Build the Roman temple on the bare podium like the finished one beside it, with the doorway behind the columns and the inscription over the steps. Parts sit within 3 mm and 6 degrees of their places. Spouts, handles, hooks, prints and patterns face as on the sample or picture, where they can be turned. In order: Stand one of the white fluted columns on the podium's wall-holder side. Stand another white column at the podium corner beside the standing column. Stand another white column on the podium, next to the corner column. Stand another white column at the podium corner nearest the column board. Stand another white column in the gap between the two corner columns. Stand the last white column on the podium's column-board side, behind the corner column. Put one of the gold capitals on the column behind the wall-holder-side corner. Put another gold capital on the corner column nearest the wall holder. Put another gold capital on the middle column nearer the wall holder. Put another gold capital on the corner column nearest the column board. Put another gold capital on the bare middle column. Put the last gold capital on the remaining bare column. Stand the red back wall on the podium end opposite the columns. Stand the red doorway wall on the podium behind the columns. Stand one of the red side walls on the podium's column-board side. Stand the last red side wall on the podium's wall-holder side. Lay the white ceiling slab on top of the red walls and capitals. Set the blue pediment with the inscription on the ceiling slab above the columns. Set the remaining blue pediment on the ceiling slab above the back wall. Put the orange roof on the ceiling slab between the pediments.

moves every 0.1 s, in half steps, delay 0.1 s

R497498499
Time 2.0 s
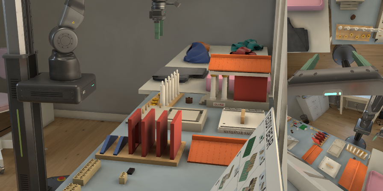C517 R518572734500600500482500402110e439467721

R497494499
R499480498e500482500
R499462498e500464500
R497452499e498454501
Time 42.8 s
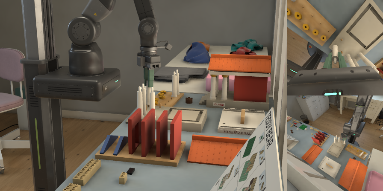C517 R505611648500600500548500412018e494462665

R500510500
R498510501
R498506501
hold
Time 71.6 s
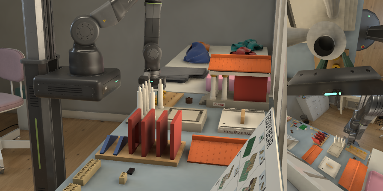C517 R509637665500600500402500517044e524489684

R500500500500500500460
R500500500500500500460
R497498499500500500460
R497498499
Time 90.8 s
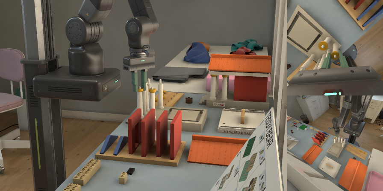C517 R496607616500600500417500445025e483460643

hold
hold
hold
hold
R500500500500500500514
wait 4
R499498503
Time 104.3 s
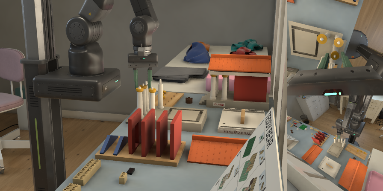C517 R499607627500600500400500494038e486459650

R500472500
R501454502
R499444503
R504450509500498500500
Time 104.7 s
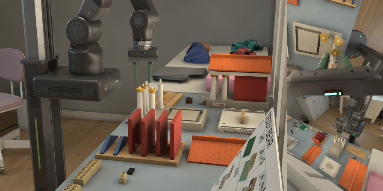C517 R500600627500600500400500494038e479456653

R511468521500496500504
R526490541500490500500
R539506560500486500505
R547514578500482500500
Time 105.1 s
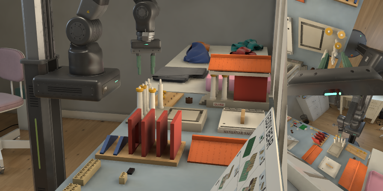C517 R503594633500600500401500489038e472453659

R549516590502480499500
R545518594502478499500
R539520592502478499500
R532532591500480500500
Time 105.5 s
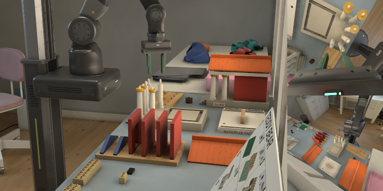C517 R513598652500600500403500474043e479454668

R526544591502480499500
R519550594502480499500
R513552597502480499500
R510552598502478499500
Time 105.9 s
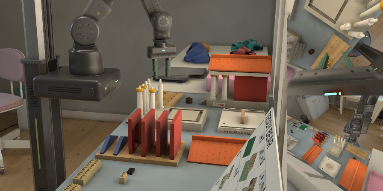C517 R519607671500600500408500460043e490460680

R507552597502480499500
R503550594500482500500
R500548585500482500500
R498552562502486499500
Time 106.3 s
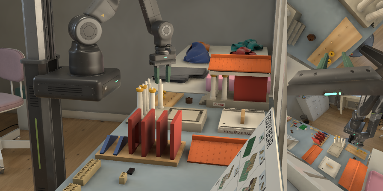C517 R520618692500600499415499447043e498468698

R498554536
R499546513503498501500
R499534503
R499518498
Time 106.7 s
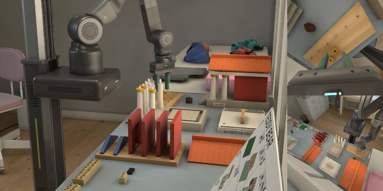C517 R520628699499600500418500443043e505478709

hold
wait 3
R497498497
hold
hold
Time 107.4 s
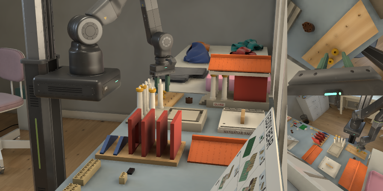C517 R520630699499600500418500443043e507480710

hold
R499508498499498498500
R499516498
R497524499
R498528501
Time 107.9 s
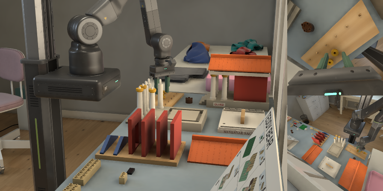C517 R520632699500600500418500442043e508482711

R500526500
R499518498
R499508498
R497502499
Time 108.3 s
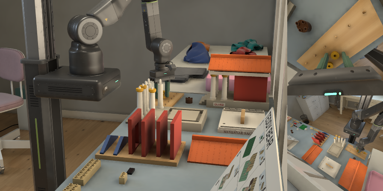C517 R520637699500600500418500442043e512487713

hold
R499498498500500500460
R499498498500500500460
R499500498500500500460
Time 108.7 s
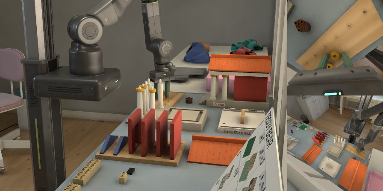C517 R520637699500600500418500442043e512488713

R497500499500500500460
R497498499500500500490
R499498498500500500490
R499500498500500500490
hold
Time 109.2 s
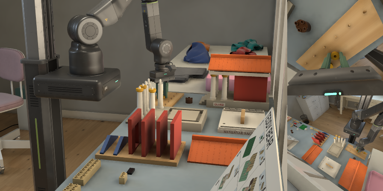C517 R520637699500600500418500442026e512488713

hold
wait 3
R497484499
R497468499
R498450496
